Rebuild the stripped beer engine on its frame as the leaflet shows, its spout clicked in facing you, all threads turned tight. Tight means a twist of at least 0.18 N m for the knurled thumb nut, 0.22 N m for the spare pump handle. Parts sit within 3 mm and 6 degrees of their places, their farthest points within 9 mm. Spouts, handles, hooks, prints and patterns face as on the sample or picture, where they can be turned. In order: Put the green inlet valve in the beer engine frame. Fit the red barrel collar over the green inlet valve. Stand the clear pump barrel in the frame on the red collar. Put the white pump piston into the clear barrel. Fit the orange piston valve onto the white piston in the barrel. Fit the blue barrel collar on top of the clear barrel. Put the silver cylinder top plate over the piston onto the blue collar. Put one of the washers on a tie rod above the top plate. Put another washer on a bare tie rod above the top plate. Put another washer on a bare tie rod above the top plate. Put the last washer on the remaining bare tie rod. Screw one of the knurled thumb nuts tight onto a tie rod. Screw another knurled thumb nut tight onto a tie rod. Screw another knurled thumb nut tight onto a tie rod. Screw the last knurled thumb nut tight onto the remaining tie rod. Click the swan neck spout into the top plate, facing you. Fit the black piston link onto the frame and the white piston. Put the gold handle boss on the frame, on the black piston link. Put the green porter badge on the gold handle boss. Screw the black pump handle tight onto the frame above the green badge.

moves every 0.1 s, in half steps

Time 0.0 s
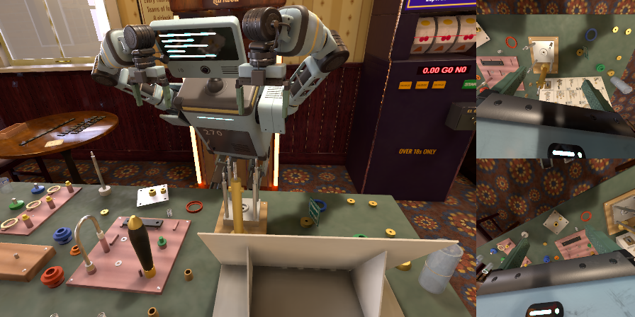C528 R424562470500600500594500465110e369538514 L515558419501600500594499466110e571525467

hold
R500496500e500504494 L500496500
R499488502e498512482 L500486500e499486504
R501476503e498510474 L499476502e497472508
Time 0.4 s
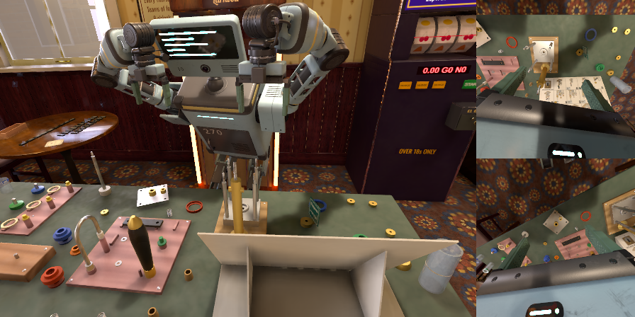C528 R425561470500600501594500466110e369539512 L515556419501600500594499466110e570524467

R500464500e501496477 L499466502e497462509
R500456500e506478489 L502456501e495456509
R500448500e508460501 L502446501e493454508
R502446501e508454507 L499446502e493454508
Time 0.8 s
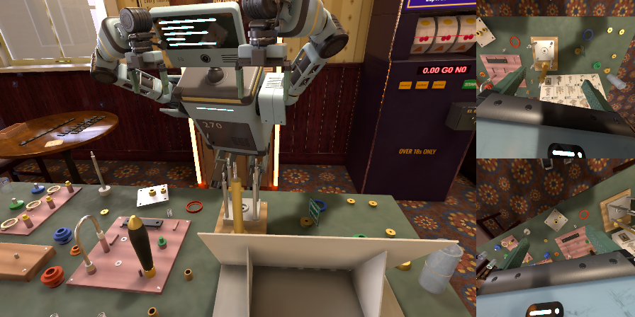C528 R425551470500600500594500466110e370534510 L516546419501600500594499466110e569515469

R502454501498500499500e506456508 L499454502498500499500e496458507
R500464500e502462507 L500462500e498462506
R498462499e502462505 L501462498e499462504
R500458500e504458506 L500458500e496458505
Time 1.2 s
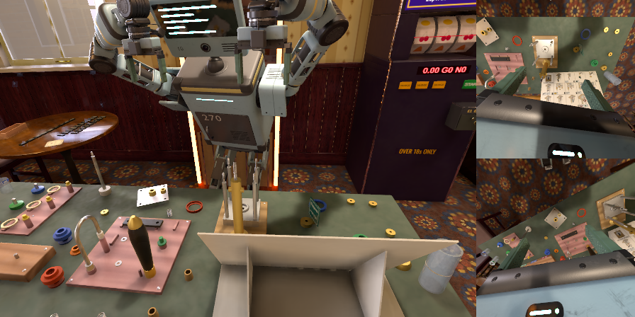C528 R425540470500600500594500466110e371525511 L515535420501600499594499466110e568506470

R500458500499500502500e506456506 L500458500e496458505
R499458502e504458506 L500456500e496458505
R500456500e504458506 L500458500e498458506
R500458500e504458506 L500458500499500502500e501458504
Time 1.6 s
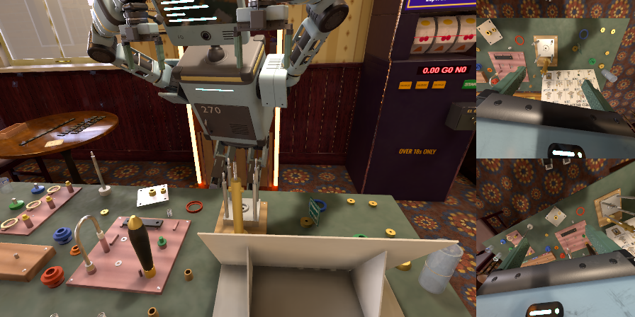C528 R425531470500600499594500466110e372515512 L515526420501600499594499466110e567496472

R500458500e504456508 L500458500e499460502
R502460501e504458508 L502458501e499462502
R502462501e504462506 L500462500e500464500
R500462500e504462506 L500462500e499464497
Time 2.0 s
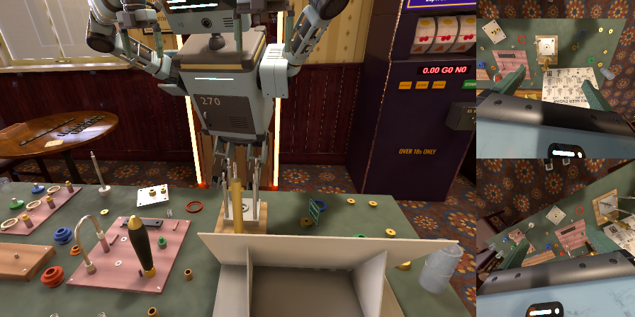C528 R425523470500600499594500466110e373506514 L516517420500600499594500466110e567488472

R498462499e504462508 L500462500e499464497
R499468497e504464508 L501470498e499466497
R499480497e502468507 L499482496501500498500e499470496
R499494496503500499500e499484504 L498494495503500499500e498484493
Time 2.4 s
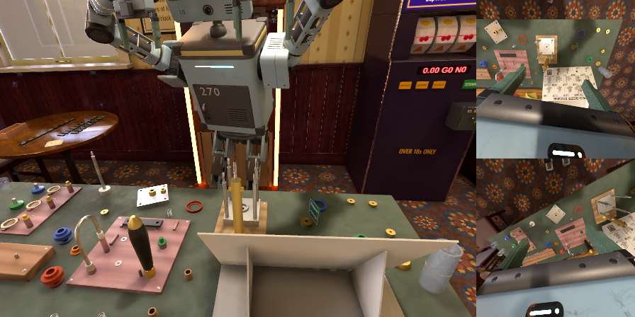C528 R425516470500600500594500466110e374498515 L515511419501600500594499466110e567480471

R499502496 L497502497
hold
hold
R501494504 L501494503
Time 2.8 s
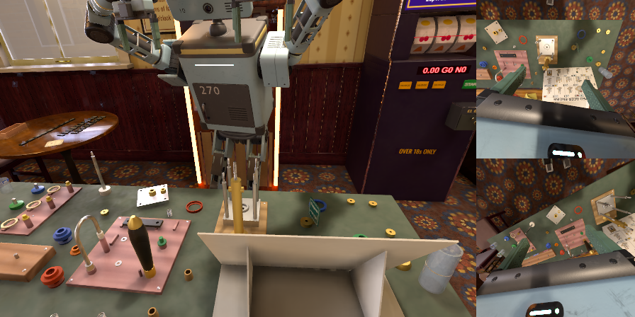C528 R425517469500600501594500466110e374498515 L515511419501600500594499466110e567480471

hold
B503502503
B512507511
B525514521
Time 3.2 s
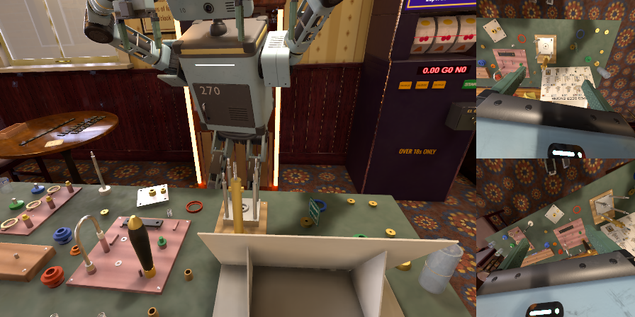C528 R427516466500600500595500468110e375498512 L518511417501600500595499468110e568480470

B537521531
B546526539
B550528543
B549528543
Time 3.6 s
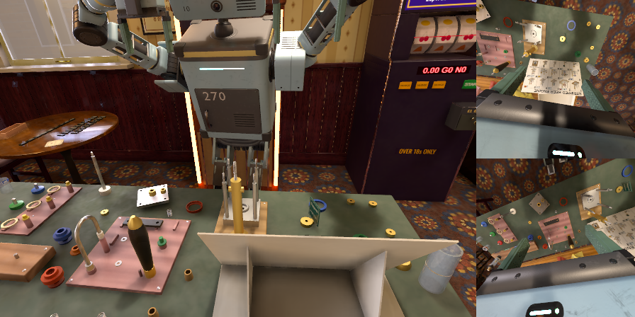C528 R443517434500600501598500479110e385498478 L540512397501600501598499480110e582480458

B545526540
B538522533
B527516524
B514508513
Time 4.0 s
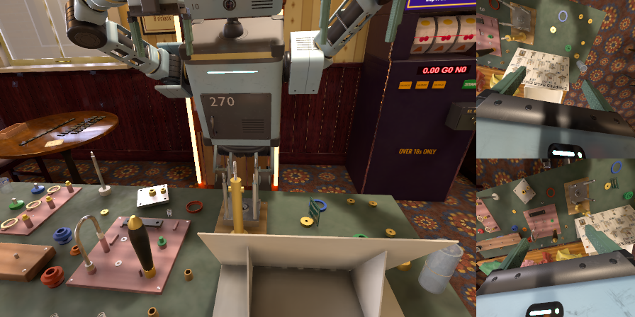C528 R457517414500600501599500488110e397498449 L557512385500600501599500488110e595480449

hold
hold
hold
hold
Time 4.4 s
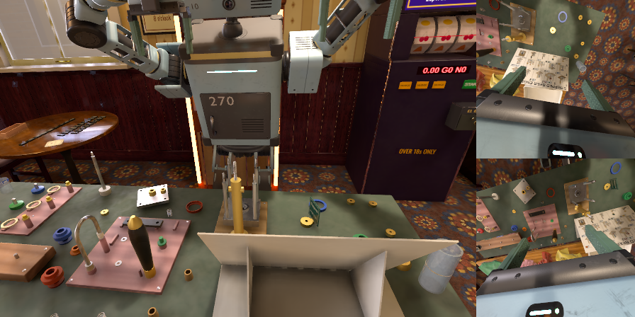C528 R457516415500600500599500488110e398498447 L557511387501600500599499489110e595480449

hold
hold
hold
hold
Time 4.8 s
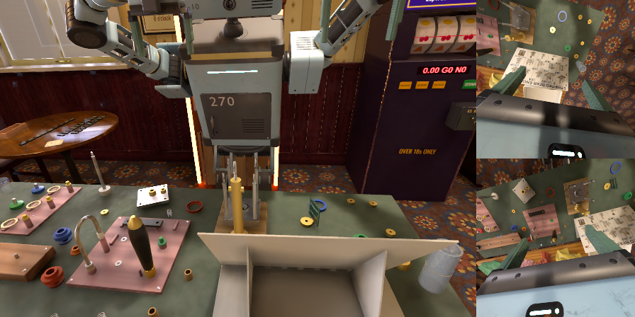C528 R457516415500600500599500488110e398498447 L557511386501600500599499489110e596480449

hold
hold
R499510497 L505508504
R496524494500502500460e489500507 L511516510
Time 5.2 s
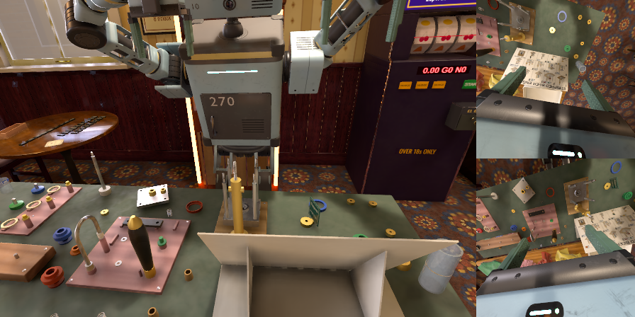C528 R457518414500600501599500488110e397498447 L558513387501600501599499489110e596480449

R493546489500506500460e483496513 L521530518
R491564484500508500460e477496518 L531544527
R486588478500510500460e473512510 L545560536
R484604473500512500460e473532497 L553572543
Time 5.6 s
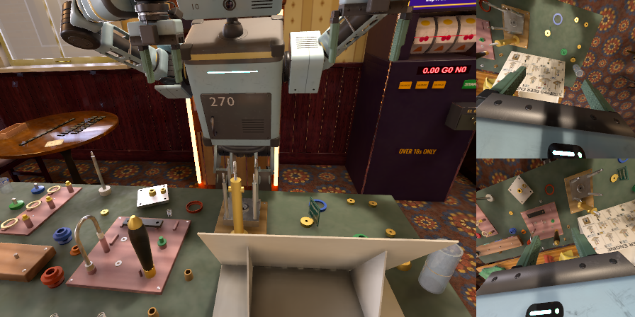C528 R454534410500600501598500481054e393499450 L566524393501600500599499489110e607484454

R483614471500512500465e474546489 L556580547
R483614471500512500500 L558580547
R480614472500514500500 L557582549
R480614472500514500500 L557582549
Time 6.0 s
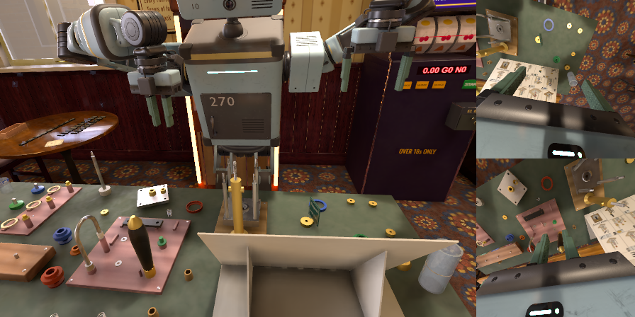C528 R450560403500600501596500471026e388510447 L579542404501600500599499489110e624496463

R483614471498514499500 L557580549
R483616471498512499500 L554576546
R482614473500512500500 L547566537
R482614473500514500500 L536552529
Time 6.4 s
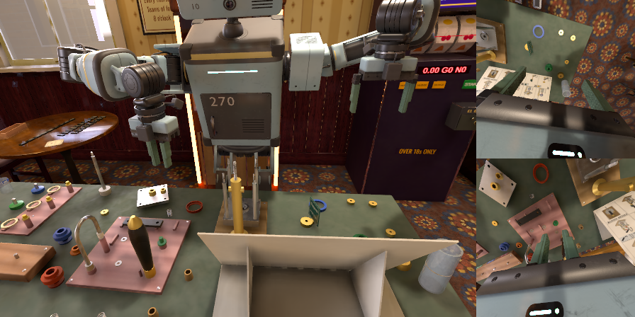C528 R446585397500600501592501462026e385523444 L590558413501600500599499489110e636515472

R481614470500514500500 L525534521500500500500
R481616470500512500500 L514520513
R482614473500512500500e510552489 L507510504
R484610473498512499500e512548489
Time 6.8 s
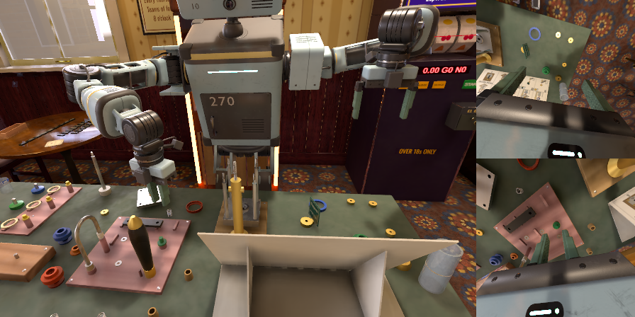C528 R442611391500600501588501453026e387536441 L593562415500600500599500489110e639524475

R485594476498512499500
R487578483500510500500
R492550487
R496530492500502500500
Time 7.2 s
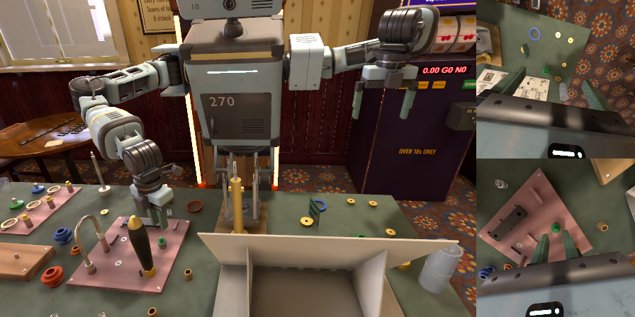C528 R440625387500600501585501448026e389545439 L593562415501600500599499489110e639524475

R497512497
R500504500
hold
hold
R497510497500502500500
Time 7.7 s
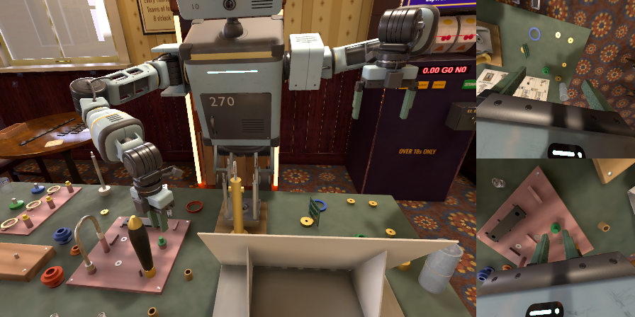C528 R439626387500600501585500448026e390546439 L593562415501600500599499489110e639524475

R495524496
R495540496
R495548496497500501500
R497542497
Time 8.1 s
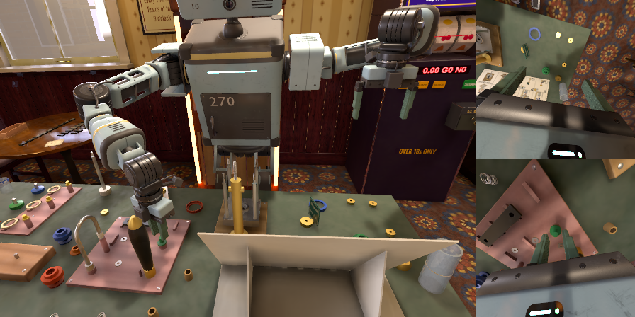C528 R438634386500600500585500447026e391550439 L593562415501600501599499489110e639524475

R500526500
R500510500
R500502500
R500500500500500500474
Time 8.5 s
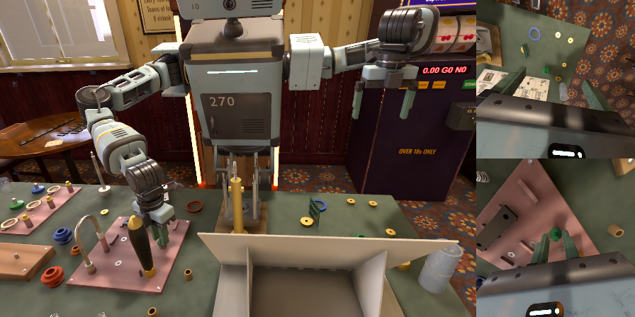C528 R438638385500600500585500447026e392552439 L593562415501600500599499489110e639524475

hold
hold
hold
hold
hold
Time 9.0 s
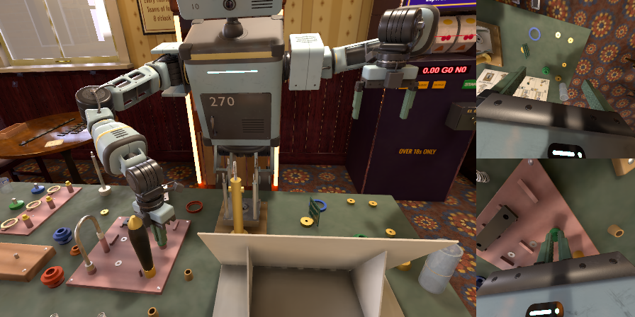C528 R438638386500600500585500447010e392552439 L593562415501600500599499489110e639524475

R500490500
R500476500
R504456506
R509442516500498500500
